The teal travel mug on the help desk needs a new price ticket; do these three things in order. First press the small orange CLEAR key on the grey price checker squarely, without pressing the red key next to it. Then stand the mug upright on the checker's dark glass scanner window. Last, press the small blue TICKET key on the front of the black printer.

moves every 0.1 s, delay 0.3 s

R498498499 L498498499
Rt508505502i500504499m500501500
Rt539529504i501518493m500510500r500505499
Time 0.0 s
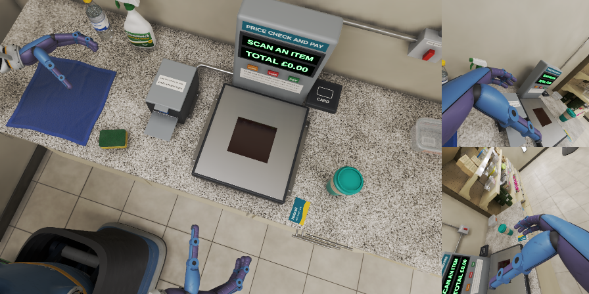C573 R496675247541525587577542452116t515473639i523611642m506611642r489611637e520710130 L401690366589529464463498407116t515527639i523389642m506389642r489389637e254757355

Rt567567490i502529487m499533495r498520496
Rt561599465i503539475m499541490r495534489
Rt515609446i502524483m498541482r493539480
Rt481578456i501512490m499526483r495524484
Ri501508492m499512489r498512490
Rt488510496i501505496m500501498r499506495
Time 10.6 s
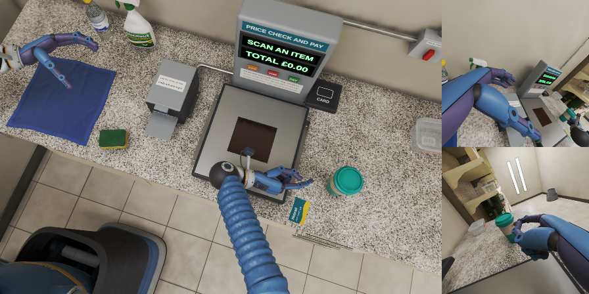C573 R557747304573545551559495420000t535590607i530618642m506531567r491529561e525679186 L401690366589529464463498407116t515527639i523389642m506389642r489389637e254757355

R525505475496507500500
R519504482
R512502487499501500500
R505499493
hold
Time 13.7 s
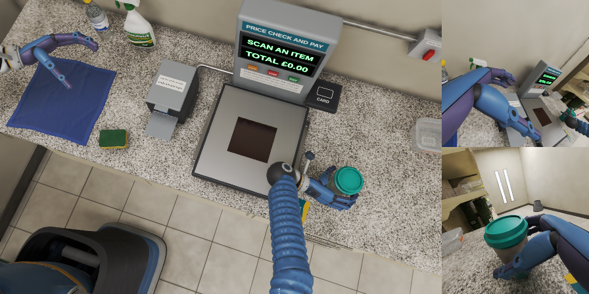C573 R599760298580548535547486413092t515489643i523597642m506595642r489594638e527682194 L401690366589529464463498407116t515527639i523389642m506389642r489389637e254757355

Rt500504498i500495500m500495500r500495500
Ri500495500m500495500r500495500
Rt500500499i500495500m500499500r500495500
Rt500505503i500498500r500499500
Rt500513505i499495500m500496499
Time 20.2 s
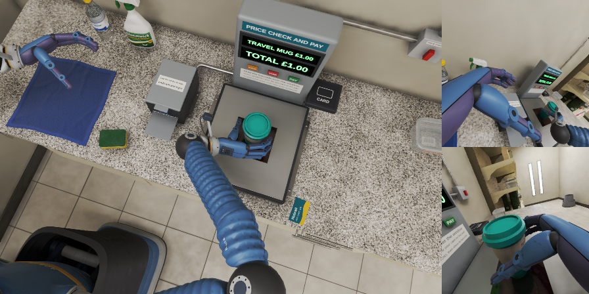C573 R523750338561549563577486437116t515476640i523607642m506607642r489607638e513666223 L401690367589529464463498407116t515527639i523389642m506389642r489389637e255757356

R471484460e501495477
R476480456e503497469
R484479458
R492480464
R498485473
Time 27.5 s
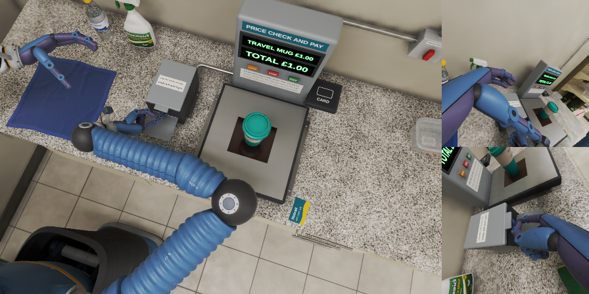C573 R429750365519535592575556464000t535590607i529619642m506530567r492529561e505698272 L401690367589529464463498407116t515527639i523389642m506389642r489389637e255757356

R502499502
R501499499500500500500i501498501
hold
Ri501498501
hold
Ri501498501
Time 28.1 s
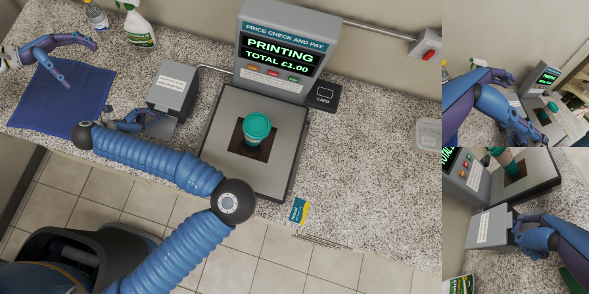C573 R429750365520536591574555462000t535590607i529619641m506530567r492529561e504698273 L401690367589529464463498407116t515527639i523389642m506389642r489389637e255757356

hold
R500497498501498500500
R497495488
R494492479i501497501
R495493483501499500500i500499500
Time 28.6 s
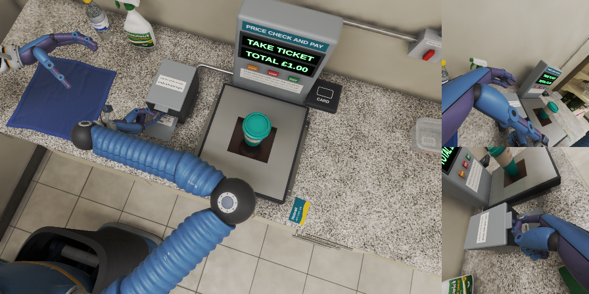C573 R428750365519535592574556463000t535590607i529619642m506530567r492529561e504698273 L401690367589529464463498407116t515527639i523389642m506389642r489389637e255757356

Ri500501499
hold
hold
Ri499501500
R501496496e499495498
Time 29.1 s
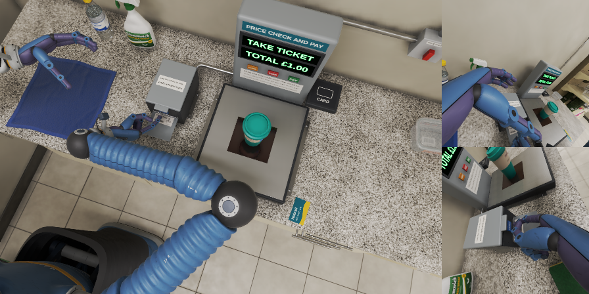C573 R427748359518534592575556465000t535590607i530618642m506530567r492529561e505695271 L401690367589529464463498407116t515527639i523389642m506389642r489389637e254757356

R504484488e499477486
R509471479e500458470
R518463473e507459457
R527462472
R529467476
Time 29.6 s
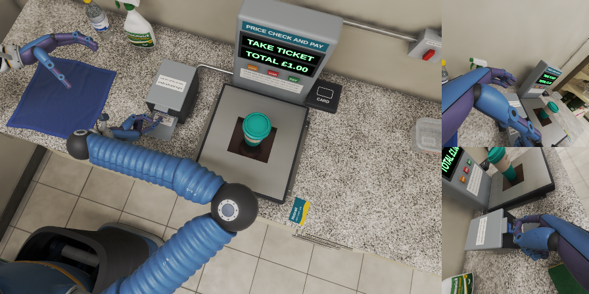C573 R429742355518534592575556465000t535590607i529619642m506530567r492529561e504685264 L401690367589529464463498407116t515527639i523389642m506389642r489389637e255757356

R526473482
R518481487e514503478
R511487491
R505493496
hold
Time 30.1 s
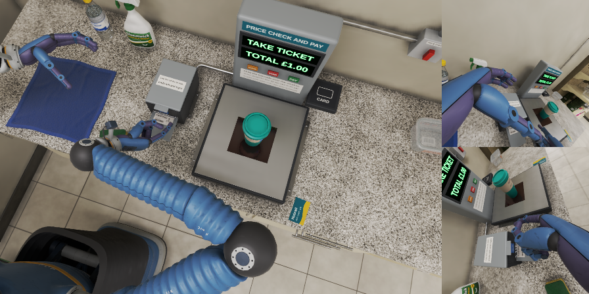C573 R441727344518534592575556465000t535590607i529619642m506530567r492529561e513678243 L401690367589529464463498407116t515527639i523389642m506389642r489389637e255757356

hold
R499498499
hold
hold
R500498499t500498503i500499500m500500501
Rt499480520i498497501m500499515r500498506
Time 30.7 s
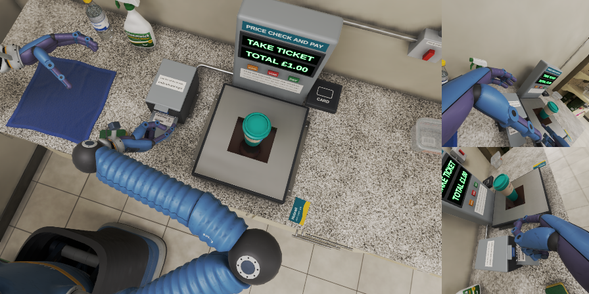C573 R443725343518534592575556465000t535590607i529619642m506530567r492529561e514679241 L401690367589529464463498407116t515527639i523389642m506389642r489389637e255757356

Rt493443537i496495501m499513549r499500532
Rt486411532i495494500m500547567r498533568
Rt483416513m500572553r497570566
Rt488444497i498498499r499579538
Rt493470493m501527504
Rt497486495i499500500m500516500r501521499
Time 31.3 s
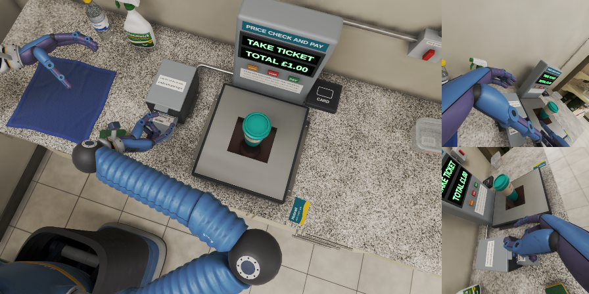C573 R443725344518534592575556465053t525517647i524612642m504558631r490542618e514679241 L401690367589529464463498407116t515527639i523389642m506389642r489389637e254757355

Rr500507499
Rr500503499
hold
hold
hold
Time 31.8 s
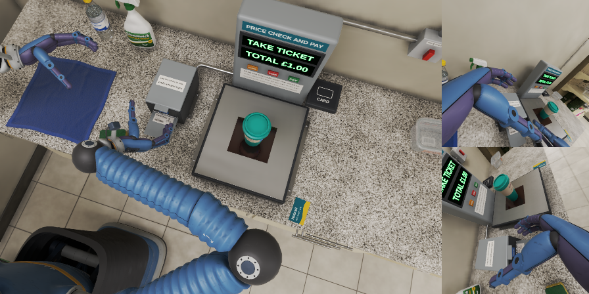C573 R443725344518534592575556465116t515474639i523611642m506610642r489611638e514679241 L401690367589529464463498407116t515527639i523389642m506389642r489389637e254757355

hold
hold
hold
hold
hold
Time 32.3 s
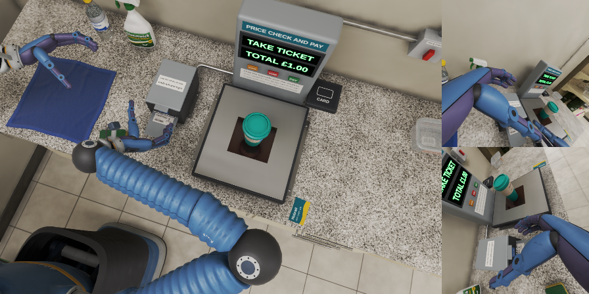C573 R443725344518534592575556465116t515473639i523611642m506611642r489612637e514679241 L401690367589529464463498407116t515527639i523389642m506389642r489389637e254757355

hold
hold
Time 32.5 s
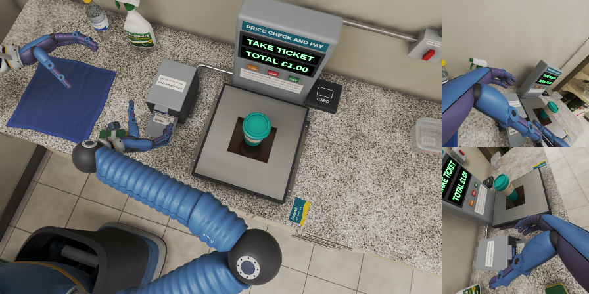C573 R443725344518534592575556465116t515473639i523611642m506611642r489612637e514679241 L401690367589529464463498407116t515527639i523389642m506389642r489389637e254757355

hold
hold
hold
hold
hold
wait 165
done
